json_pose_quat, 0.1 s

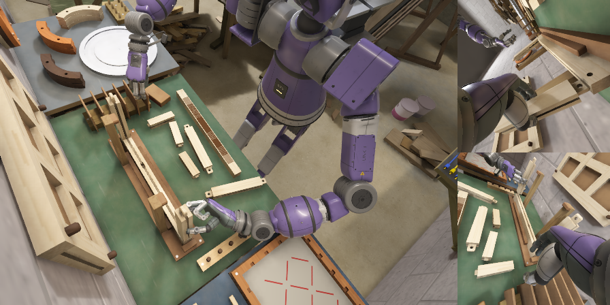R 353 -369 183, 0 0 -100, 76 64 0, 46, tips 15 16 124, 24 77 125, 6 77 125, -10 40 66. L 560 114 179, 97 -25 5, 25 96 -9, 26, tips 5 -28 122, 25 -67 125, 6 -70 126, -10 -43 55. Base. Camera 689 253 927, -45 -26 -85, -70 70 15
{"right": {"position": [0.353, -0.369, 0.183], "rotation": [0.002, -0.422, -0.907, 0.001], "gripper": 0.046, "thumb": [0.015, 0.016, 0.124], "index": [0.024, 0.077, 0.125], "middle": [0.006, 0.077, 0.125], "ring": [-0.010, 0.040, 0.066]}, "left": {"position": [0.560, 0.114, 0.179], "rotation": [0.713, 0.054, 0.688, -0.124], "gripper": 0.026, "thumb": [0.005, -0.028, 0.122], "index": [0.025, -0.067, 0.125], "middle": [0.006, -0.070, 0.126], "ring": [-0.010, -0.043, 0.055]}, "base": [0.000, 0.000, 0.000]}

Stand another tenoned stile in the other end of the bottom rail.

{"right": {"position": [0.354, -0.369, 0.183], "ring": [-0.010, 0.040, 0.065]}, "left": {"position": [0.560, 0.117, 0.172], "rotation": [0.709, 0.055, 0.693, -0.119], "gripper": 0.011, "thumb": [0.019, -0.068, 0.104], "index": [0.021, -0.045, 0.117], "middle": [0.005, -0.046, 0.115]}}
